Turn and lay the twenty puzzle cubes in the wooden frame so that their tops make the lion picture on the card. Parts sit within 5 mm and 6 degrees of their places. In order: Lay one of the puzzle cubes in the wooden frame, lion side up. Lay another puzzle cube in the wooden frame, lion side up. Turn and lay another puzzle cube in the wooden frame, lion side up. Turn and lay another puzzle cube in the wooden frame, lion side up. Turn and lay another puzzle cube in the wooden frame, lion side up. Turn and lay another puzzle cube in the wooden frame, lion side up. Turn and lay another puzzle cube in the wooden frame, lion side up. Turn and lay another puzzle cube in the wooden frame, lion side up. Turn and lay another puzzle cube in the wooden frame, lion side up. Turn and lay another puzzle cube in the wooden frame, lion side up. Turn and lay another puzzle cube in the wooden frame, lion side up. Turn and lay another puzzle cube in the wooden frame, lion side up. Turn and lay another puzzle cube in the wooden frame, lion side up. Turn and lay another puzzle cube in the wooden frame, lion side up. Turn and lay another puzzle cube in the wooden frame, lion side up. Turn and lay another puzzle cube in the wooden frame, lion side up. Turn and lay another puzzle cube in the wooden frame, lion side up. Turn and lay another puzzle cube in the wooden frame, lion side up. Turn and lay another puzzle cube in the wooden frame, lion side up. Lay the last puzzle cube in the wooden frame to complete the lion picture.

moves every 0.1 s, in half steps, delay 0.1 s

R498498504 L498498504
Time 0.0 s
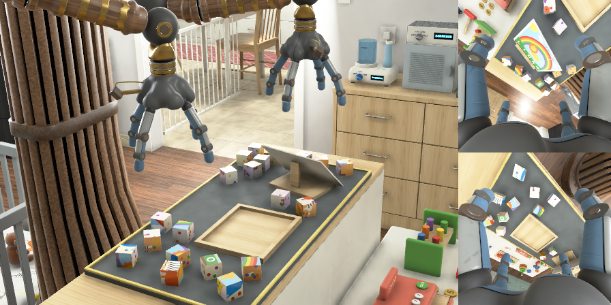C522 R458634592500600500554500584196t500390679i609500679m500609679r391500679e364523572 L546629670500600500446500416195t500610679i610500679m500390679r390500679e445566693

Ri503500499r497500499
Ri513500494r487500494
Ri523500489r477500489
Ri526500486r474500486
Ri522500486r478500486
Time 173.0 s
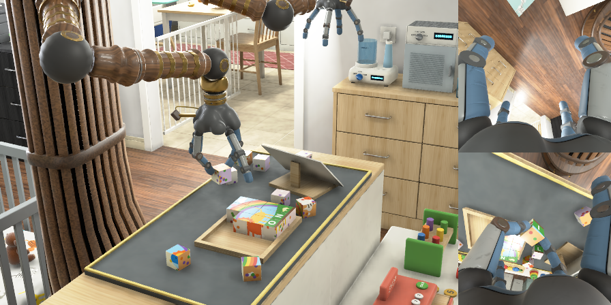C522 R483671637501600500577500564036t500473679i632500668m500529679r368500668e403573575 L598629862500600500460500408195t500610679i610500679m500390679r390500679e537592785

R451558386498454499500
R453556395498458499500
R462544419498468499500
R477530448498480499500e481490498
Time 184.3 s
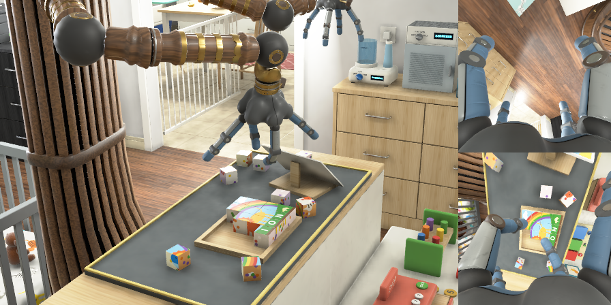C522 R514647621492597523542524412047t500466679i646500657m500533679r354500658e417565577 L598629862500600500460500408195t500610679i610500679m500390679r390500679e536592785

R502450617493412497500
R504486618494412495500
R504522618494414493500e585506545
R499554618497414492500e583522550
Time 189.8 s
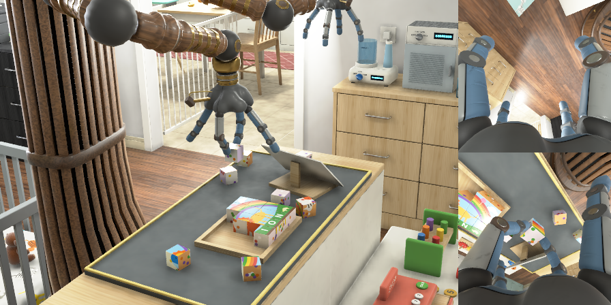C522 R492662654502600499547500588036t500473679i633500668m500528680r368500668e426557580 L598629862500600500460500408195t500610679i610500679m500390679r390500679e536592785

R445554388498502499500e403508467
R445558388498504499500e403508472
R444558389498504499500e409508479
R448558391498504499500e415508484
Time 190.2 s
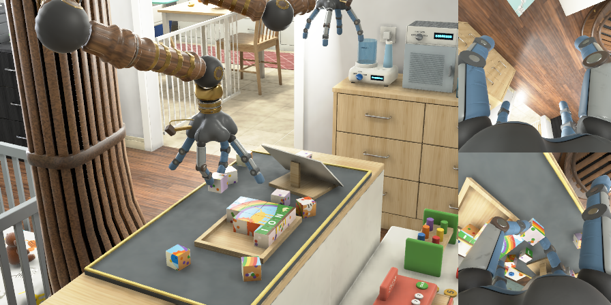C522 R480675630502600499549500587036t500473679i633500668m500528680r368500668e404558573 L598629862500600500460500408195t500610679i610500679m500390679r390500679e537593785

R451556399e425514491
R462544424498502499500e445514495
R476530450e470508498
R497516472e500504500
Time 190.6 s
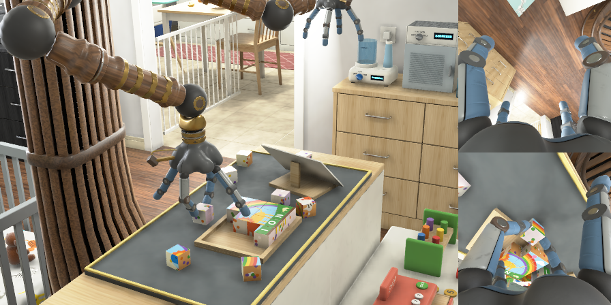C522 R472685613503600499550500587036t500472679i633500668m500528680r368500668e392560572 L597629862500600500460500408195t500610679i610500679m500390679r390500679e537592785

R516502483
R524490487
R525482487
R528484486
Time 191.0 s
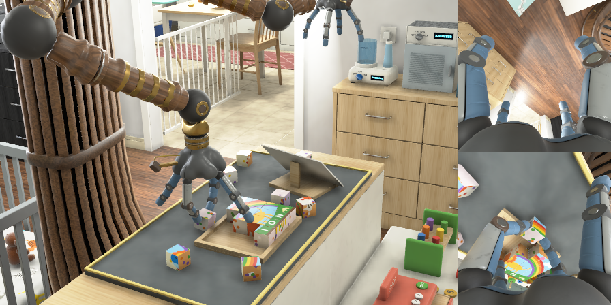C522 R476684608503600498550500587036t500473679i633500668m500528680r368500668e393559572 L598629862500600500460500408195t500610679i610500679m500390679r390500679e536592785

R530490483
R530500483
R527506484
R518508490
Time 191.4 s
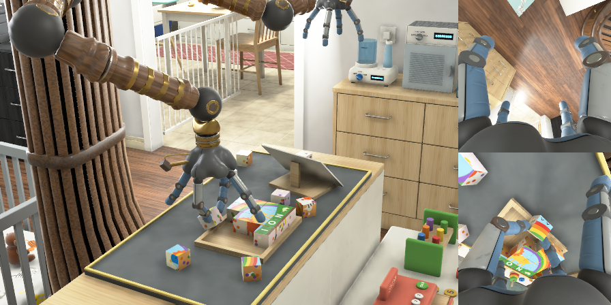C522 R483684604502600498550500587036t500473679i633500668m500528679r368500668e397560573 L598629862500600500460500408195t500610679i610500679m500390679r390500679e536592785

R506508496499500497500
R500508500
R497506501t500503499i504500497m500496498
R497504501t500501499i502500499m500499499
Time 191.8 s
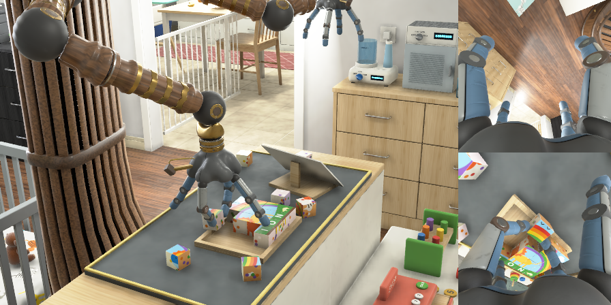C522 R484686604503600498550500587036t500473679i633500668m500528679r368500668e398562573 L598629862500600500460500408195t500610679i610500679m500390679r390500679e536592785

Rt500499500i501500500m500501500e506500501
Rt500498500m500501500
Rt500498500m500502500
Rt500497500m500503500
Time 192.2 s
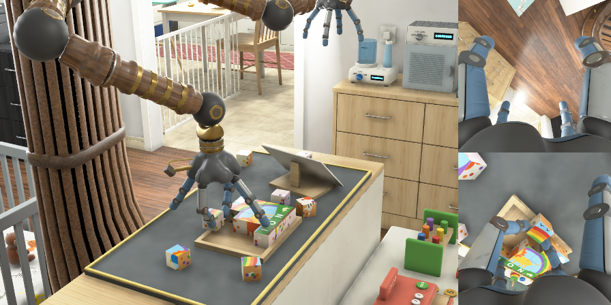C522 R484686604504600498550500587040t500470679i633500669m500530679r368500668e398561573 L598629862500600500460500408195t500610679i610500679m500390679r390500679e536592785

Rt500496500i502500498m500505500r498500498
Ri508500494m500503500r492500494
Ri506500495r490500492
Rr490500492
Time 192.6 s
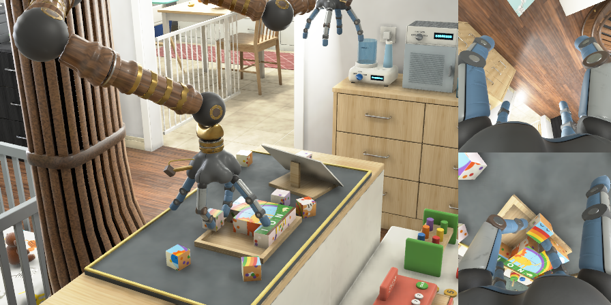C522 R484686604504600498550500587047t500467679i636500666m500533679r362500664e398561573 L598629862500600500460500408195t500610679i610500679m500390679r390500679e536592785

Ri505500496r493500494
R495494502i507500495
R489490504501500503500
R486488507503500503500i505500496
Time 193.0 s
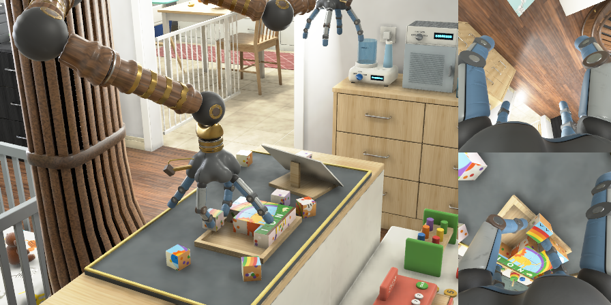C522 R483685604503600498550500587047t500467679i640500663m500533679r355500658e398561573 L598629862500600500460500408195t500610679i610500679m500390679r390500679e536592785

R487490509503500503500t500504499i506500494m500496499r499500499
R490492507t500510499m500490499
R494496504501500503500t500502499m500497499
Rt500503499i501500499m500495498r504500504
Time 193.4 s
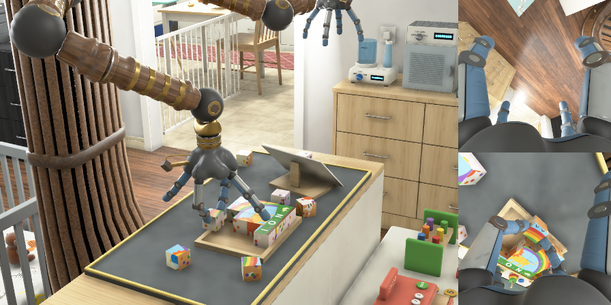C522 R481684606501600499550500587037t500472679i641500662m500529679r354500657e397560572 L598629862500600500460500408195t500610679i610500679m500390679r390500679e536592785

Ri500500499r505500505
Rt500505499i499500501m500495499r507500506
R497498501m500495499r506500505
Ri501500499
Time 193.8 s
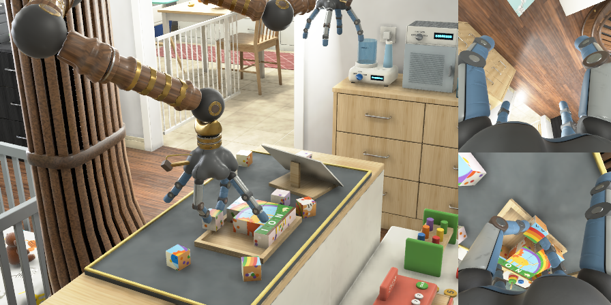C522 R481684606500600499550500587037t500472679i637500665m500528679r360500663e398560573 L598629862500600500460500408195t500610679i610500679m500390679r390500679e536592785

Rr504500503
hold
R499500502
hold
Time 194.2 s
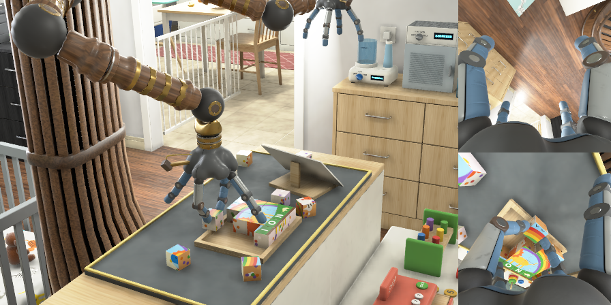C522 R481684606500600499550500587036t500472679i635500667m500528679r365500666e398560573 L598629862500600500460500408195t500610679i610500679m500390679r390500679e536592785

Ri503500498r502500501
hold
Rr502500501
R497486501r502500501
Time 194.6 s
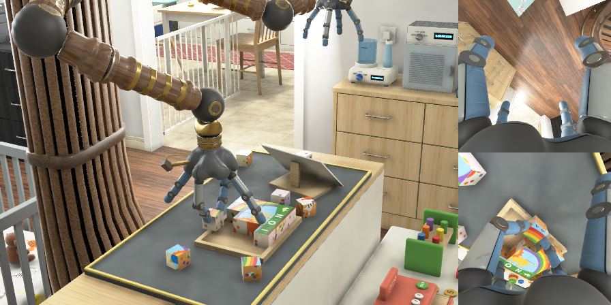C522 R482684606500600499550500587036t500472679i637500665m500528679r367500667e398560573 L598629862500600500460500408195t500610679i610500679m500390679r390500679e536592785

R497466501
R499452502501500498500e493470497
R500446500504500495500e488466497
R503458499510500492500
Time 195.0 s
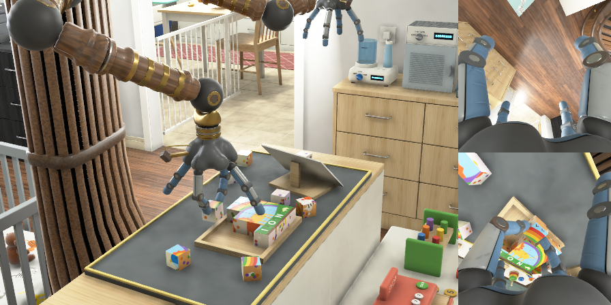C522 R482675606502600501550498587036t500472679i638500665m500528679r369500668e395553572 L598629862500600500460500408195t500610679i610500679m500390679r390500679e537593785

R506480496517500486500
R508496497521500483500
R508502497522500481500
R511502496522500481500
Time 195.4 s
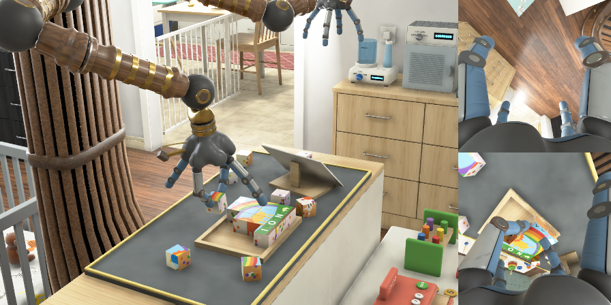C522 R484673606512599513549483586036t500472679i638500665m500528679r368500668e386556571 L598629862500600500460500408195t500610679i610500679m500390679r390500679e537593785

R508504497522498481500
R507506499516498483500e466536507
R505504498510500487500
R502504501507500494500
